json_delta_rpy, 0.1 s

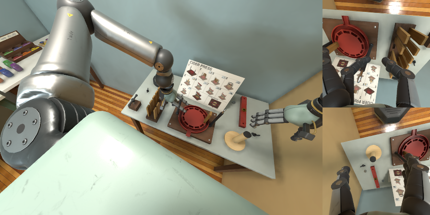R 497 -274 370, -1 0 -100, 0 100 0, 126, tips 0 -75 145, 23 74 147, 0 74 147, -23 74 147. L 456 187 252, 20 -7 -98, -11 99 -9, 26, tips 0 23 145, 23 -102 129, 0 -21 147, -23 -103 129. Base. Camera 114 36 792, 45 28 -85, 52 -85 0

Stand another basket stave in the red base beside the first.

{"right": {"position": {"x": -0.1, "y": 0.4, "z": 0.1}}, "left": {"position": {"x": -9.0, "y": 21.8, "z": -10.5}, "rotation": {"roll": -0.3, "pitch": 2.4, "yaw": -0.1}}}
